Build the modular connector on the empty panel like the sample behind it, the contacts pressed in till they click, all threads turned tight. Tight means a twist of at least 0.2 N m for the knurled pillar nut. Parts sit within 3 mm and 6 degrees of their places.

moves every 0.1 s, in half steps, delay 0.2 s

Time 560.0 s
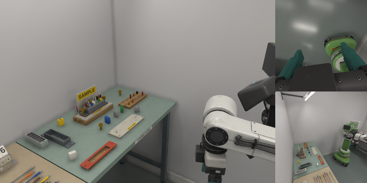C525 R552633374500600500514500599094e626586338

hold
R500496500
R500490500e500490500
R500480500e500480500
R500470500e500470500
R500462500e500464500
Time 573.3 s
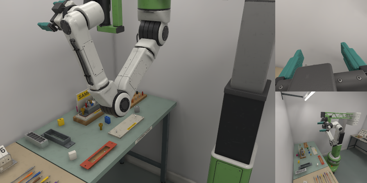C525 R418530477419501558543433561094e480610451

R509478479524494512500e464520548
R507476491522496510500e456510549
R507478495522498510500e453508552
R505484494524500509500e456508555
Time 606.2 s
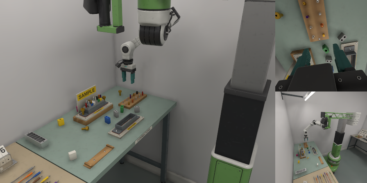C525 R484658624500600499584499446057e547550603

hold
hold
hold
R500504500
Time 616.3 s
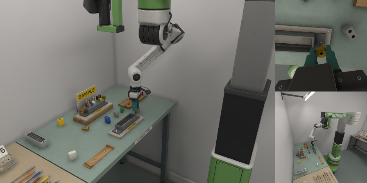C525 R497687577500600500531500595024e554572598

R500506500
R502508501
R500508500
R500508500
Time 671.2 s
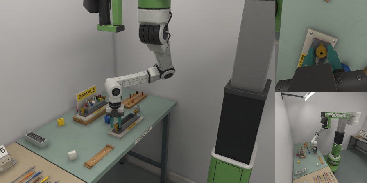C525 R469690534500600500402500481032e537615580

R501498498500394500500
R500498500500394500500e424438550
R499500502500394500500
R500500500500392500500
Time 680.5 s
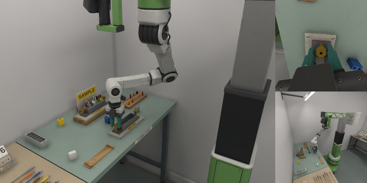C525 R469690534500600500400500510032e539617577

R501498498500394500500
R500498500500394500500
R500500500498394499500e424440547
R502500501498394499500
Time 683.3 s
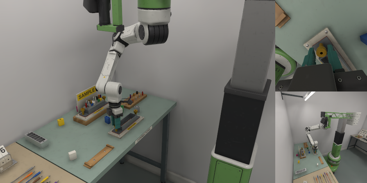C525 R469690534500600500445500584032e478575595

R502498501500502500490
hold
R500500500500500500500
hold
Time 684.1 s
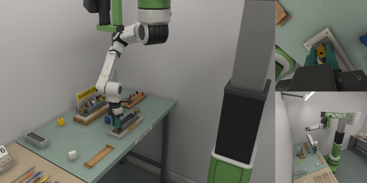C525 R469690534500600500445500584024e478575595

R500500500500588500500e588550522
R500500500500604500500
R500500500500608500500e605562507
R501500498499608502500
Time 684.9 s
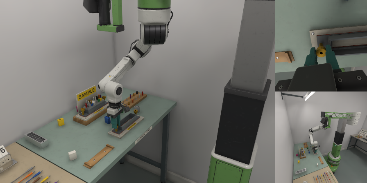C525 R469690534500600501562499578024e514597595

R501498498499606502500e584560452
R501500498497606500500
R501500498497608500500e571558437
R501498498500608500500e567558428
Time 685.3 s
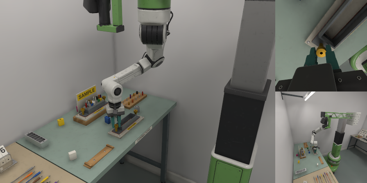C525 R469690534500600501600500510024e531610585

R501498498500606500500e558554424
R501498498500606500500e548548423
R500498500500606500500e533536442
R498498499500606500500e515518471
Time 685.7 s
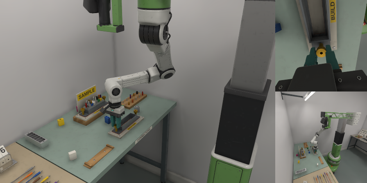C525 R469690534500600500576500435024e544622569

R498498499500606500500e506506489
R498498499500606500500e505502494
R500498500500606500500e504502495
R500498500500608500500e500498503
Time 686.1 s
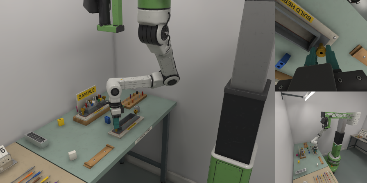C525 R469690534500600500506500400024e547625565

R500498500500608500500e500498503
R500498500500606500500e502502497
R500498500500608500500e505504494
R500498500500608500500e500500503
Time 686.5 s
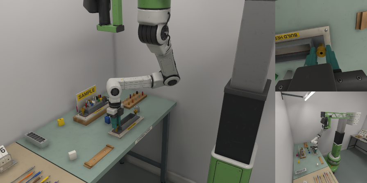C525 R469690534500600500432500427024e547625564

R500498500500606500500e499498504
R500498500500606500500e500500500
R500498500500608500500e502502494
R500498500500608500500e507508482
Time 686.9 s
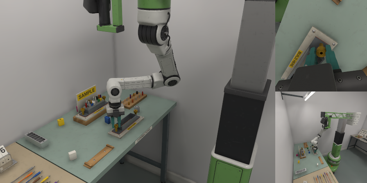C525 R469690534500600500400500498024e547625564

R500498500500608500500
R500498500500608500500
R500498500500596500500
R500498500500558500500
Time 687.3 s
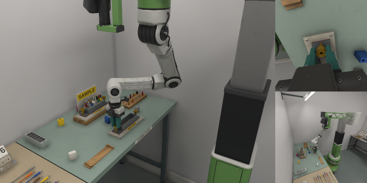C525 R469690534500600500430500571024e550629555

Re505508481
hold
hold
R500498500500500500510
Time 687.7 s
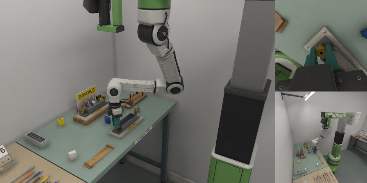C525 R469690534500600500459500591024e552631550

R500498500500500500508
hold
hold
R500498500500490500500
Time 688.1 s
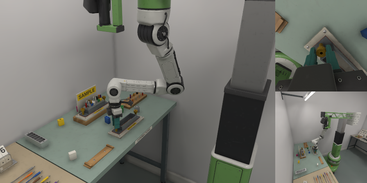C525 R469690534500600500459500591033e551631550

R500500500500452500500
R502500501500412500500e483472563
R501500498500394500500
R501500498500394500500e469462577
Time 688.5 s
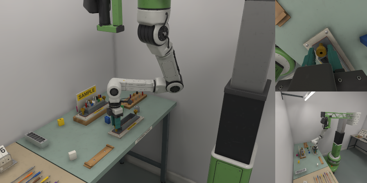C525 R469690534500600500430500572032e550628557

R500500500500394500500
R500498500500394500500
R500498500500394500500e450450572
R500500500500394500500
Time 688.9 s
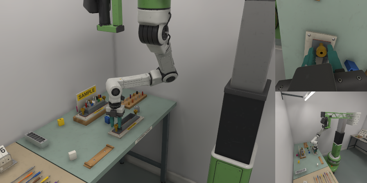C525 R469690534500600500400500500032e541619575

R500500500500394500500
R500500500500392500500e430442559
R500498500498394499500
R500498500498394499500
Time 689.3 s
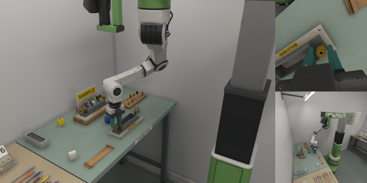C525 R469690534500600501431500427032e527607589

R500500500499394502500
R501500498499394502500
R501498498500394500500
R500498500500394500500
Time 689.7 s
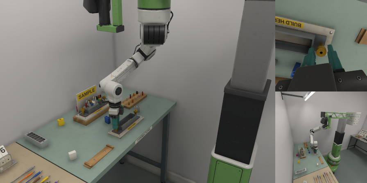C525 R469690534500600500504500400032e508593597

R500500500500394500500
R500500500500394500500e408446490
R500498500500394497500e445468492
R502498501500394497500e478486495
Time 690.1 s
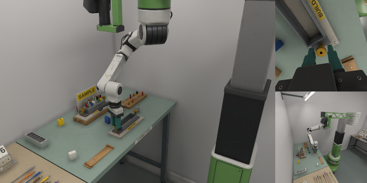C525 R469690534499600500575500434032e487580597

R502500501500394500500e487492497
R500500500500392500500e496498499
R501500498500392500500e500500500
R500498500500394500500e500500500
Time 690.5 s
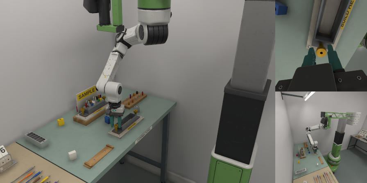C525 R469690534500600500600500508032e484578596

R500500500500394500500e502500501
R500500500500392500500e500500500
R500500500500392500500e491494498
R500500500500392500500e494498498
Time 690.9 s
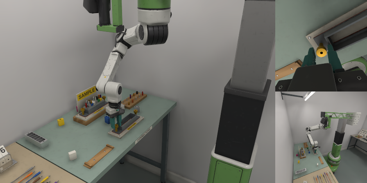C525 R469690534500600500563500577032e483578596

R500498500500394500500e497496500
R500498500500394500500e497496500
R500500500500392500500e488494496
R501500498500402500500e463482488
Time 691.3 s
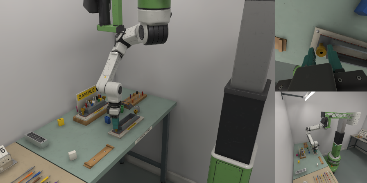C525 R469690534500600500488500599032e482577596

R500498500500442500500
R500498500
R500500500500498500500
hold
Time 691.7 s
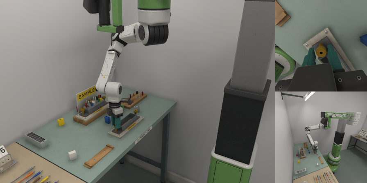C525 R469690534500600500445500584032e477574594

R501500498500500500486
hold
hold
hold
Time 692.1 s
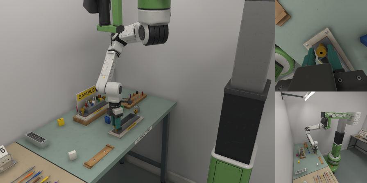C525 R469690534500600500445500584029e476574594

hold
hold
R500498500500510500500
R500498500500550500490e552528516
R500500500500590500500
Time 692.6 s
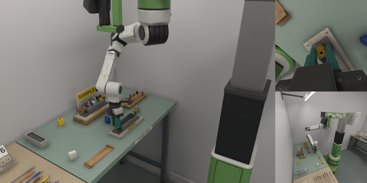C525 R469690534500600500446500584024e477575594

R500500500500608500500e606560518
R500498500500612500500
R500498500500610500500e604564498
R500498500500610500500
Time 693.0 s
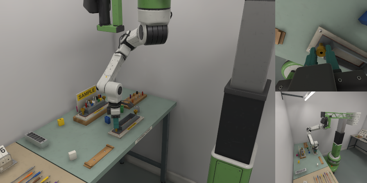C525 R469690534500600501509499600024e498586598

R500498500500610500500e597566478
R500498500499610502500
R500498500499610502500e589562459
R500498500500610500500e587564449
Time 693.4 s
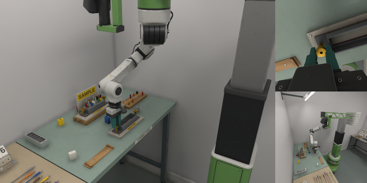C525 R469690534500600500580499561024e518601593

R500498500500610500500
R500498500499610502500e571558437
R500498500499610502500e567558428
R500498500500610500500e560554422
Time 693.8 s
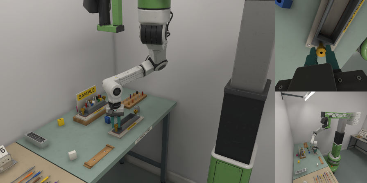C525 R469690534501600500598499482024e536614581

R500498500500608500500e551548420
R500498500500608500500e535534441
R500498500500610500500e515516471
R500498500500610500500e504502495
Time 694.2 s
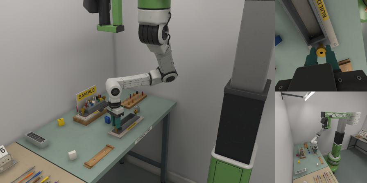C525 R469690534500600500553499416024e546624566

R500498500500610500500e501500498
R500498500500610500500e500498503
R500498500500610500500e499498502
R500498500500610500500e501502498
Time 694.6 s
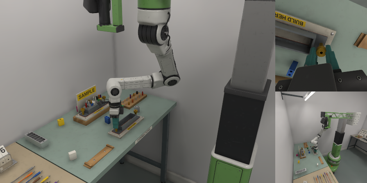C525 R469690534500600499474499403024e547625565

R500498500500612500500e503504493
R500498500500604500500e499500502
R500498500500574500500e495496509
R500498500500544500500
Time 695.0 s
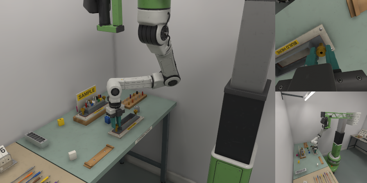C525 R469690534500600500411499454024e547625564

R500498500500530500500e497498500
R500498500500528500500e494496508
R500498500500530500500
R500498500500530500500
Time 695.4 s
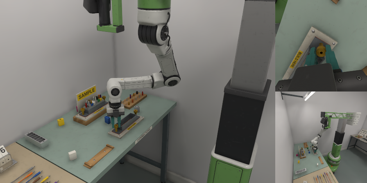C525 R469690534499600500401499486024e547624565

R500498500500528500500e501502496
R500498500500528500500e494496508
R500498500500528500500
R500498500500530500500e497498500
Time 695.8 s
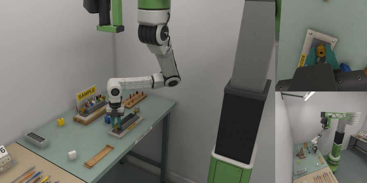C525 R469690534499600500400499508024e547625564

R500498500500530500500e495496506
R500498500500528500500
R500500500500490500500e502502497
hold
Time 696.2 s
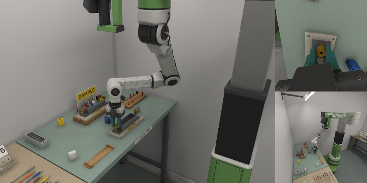C525 R469690534500600500404500529024e547625564

hold
hold
hold
R500500500500522500500e503504493
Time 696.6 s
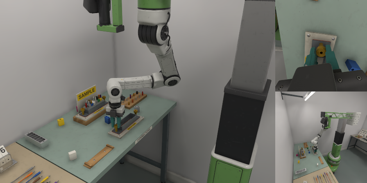C525 R469690534500600500403500523024e547625564

R500500500500540500500e502502497
R500500500500532500500
hold
hold
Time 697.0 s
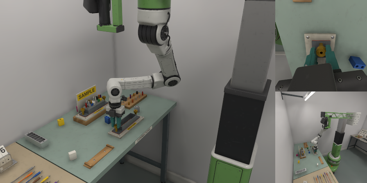C525 R469690534500600500408500540024e547625564

R500500500500502500527
hold
hold
hold
hold
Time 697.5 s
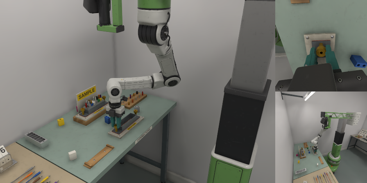C525 R469690534500600500409500541032e547625564

hold
hold
hold
R500496500
R500484500
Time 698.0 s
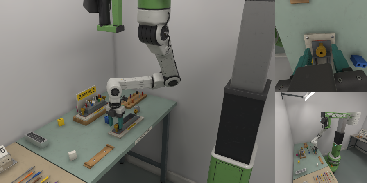C525 R469690534500600500409500541051e547625564

R496472499e486488524
R472458493500492500500e453486542
R446452485500480500500e417488549
R421470478500470500500e395504529
